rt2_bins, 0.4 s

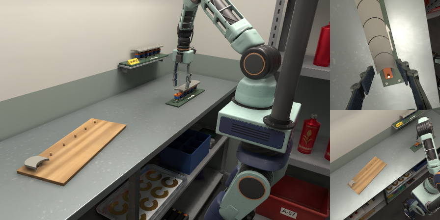R 482 -327 97, 0 -5 -100, -100 -1 0, 61. Base. Camera -156 963 531, 46 -80 -38, -86 -51 6

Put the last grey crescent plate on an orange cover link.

0 133 195 138 130 126 145 143 128 128 128
